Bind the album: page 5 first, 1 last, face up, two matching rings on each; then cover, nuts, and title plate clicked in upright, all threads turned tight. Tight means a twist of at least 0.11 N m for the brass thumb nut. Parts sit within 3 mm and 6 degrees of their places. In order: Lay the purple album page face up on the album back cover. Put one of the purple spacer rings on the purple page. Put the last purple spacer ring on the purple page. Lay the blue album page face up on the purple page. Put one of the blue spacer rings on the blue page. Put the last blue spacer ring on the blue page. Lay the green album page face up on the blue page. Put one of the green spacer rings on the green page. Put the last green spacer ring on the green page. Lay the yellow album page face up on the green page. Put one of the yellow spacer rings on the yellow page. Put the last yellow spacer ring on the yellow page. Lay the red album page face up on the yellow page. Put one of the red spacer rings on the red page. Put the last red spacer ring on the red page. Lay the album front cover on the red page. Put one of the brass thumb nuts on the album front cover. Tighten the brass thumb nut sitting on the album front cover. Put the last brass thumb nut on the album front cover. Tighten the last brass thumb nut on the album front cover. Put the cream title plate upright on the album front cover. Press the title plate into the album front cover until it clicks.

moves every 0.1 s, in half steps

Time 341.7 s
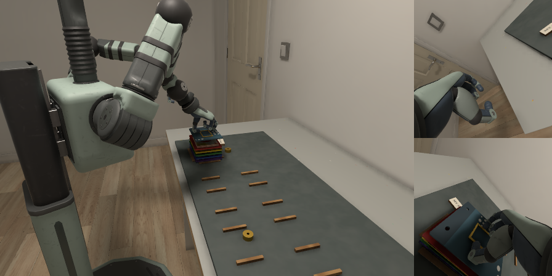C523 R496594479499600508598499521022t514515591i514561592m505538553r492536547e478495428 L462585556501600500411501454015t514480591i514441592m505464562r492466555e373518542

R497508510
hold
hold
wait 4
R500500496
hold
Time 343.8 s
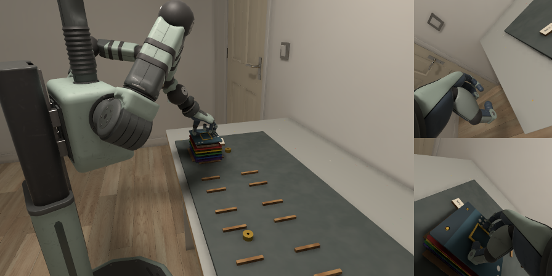C523 R496597480498599510598499522022t514515591i514561592m505538553r492536547e479497431 L462585556501600500411501454015t514480591i514441592m505464562r492466555e373518542

R499504497
hold
hold
R499502497
R497504496
R498504495
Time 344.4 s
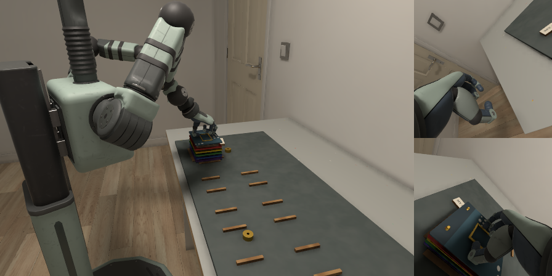C523 R496598480498599510598499522022t514515591i514561592m505538553r492536547e479498431 L462585556501600500411501454015t514480591i514441592m505464562r492466555e373518542

R500504496
hold
R501500498
R500500500
R498500499
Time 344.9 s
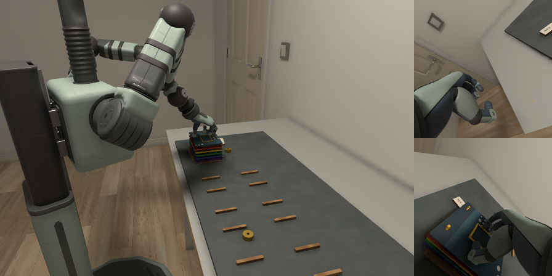C523 R496599480498599510598499522022t514515591i514561592m505538553r492536547e480498432 L462585556501600500411501454015t514480591i514441592m505464562r492466555e373518542

hold
R497498496
R498498495
hold
R501498498
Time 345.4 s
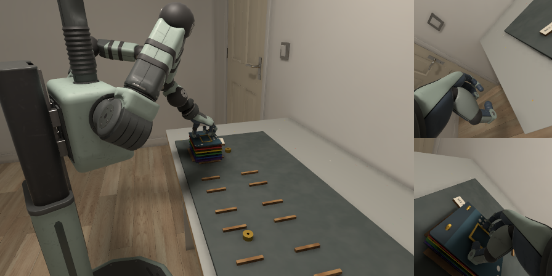C523 R495599480498599510598499522022t514515591i514561592m505538553r492536547e479498432 L462585556501600500411501454015t514480591i514441592m505464562r492466555e373518542

Rt500508497i501492498
Rt500503499i500497499
Rt500499500i500501500
hold
Rt500498500i500501500
